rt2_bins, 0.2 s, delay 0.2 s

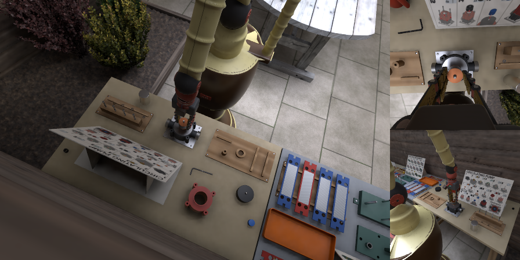R 425 -23 912, 0 0 -100, 0 -100 0, 40. Base. Camera 827 124 1756, -41 -9 -91, -39 92 8

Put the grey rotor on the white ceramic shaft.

0 128 128 129 128 128 128 194 128 128 128
